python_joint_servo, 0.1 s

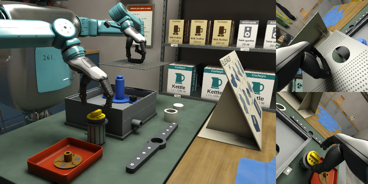R joints 92 53 -86 121 -129 77 -109, 515 -200 131, 0 0 -100, 100 1 0, 68, tips 15 5 124, 23 88 126, 6 88 125. L joints 95 51 -71 134 63 -96 76, 448 174 217, 0 0 -100, -100 2 0, 29, tips 15 -15 124, 15 -74 125, 7 -44 63. Torso joints 270. Base. Camera 932 -725 348, -45 85 -26, 88 47 3
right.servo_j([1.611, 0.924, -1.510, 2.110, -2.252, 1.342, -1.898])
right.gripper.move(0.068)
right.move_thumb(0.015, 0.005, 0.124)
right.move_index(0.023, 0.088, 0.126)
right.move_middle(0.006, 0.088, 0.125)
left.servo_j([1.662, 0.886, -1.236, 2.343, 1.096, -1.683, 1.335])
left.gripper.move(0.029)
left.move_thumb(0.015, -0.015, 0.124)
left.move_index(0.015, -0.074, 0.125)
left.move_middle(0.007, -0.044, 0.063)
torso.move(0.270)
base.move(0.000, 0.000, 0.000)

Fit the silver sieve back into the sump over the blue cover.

right.servo_j([1.611, 0.926, -1.509, 2.112, -2.251, 1.341, -1.898])
left.servo_j([1.732, 0.670, -1.273, 2.261, 1.112, -1.773, 1.455])
left.gripper.move(0.014)
left.move_thumb(0.016, -0.033, 0.121)
left.move_index(0.017, -0.057, 0.122)
left.move_middle(0.007, -0.045, 0.063)
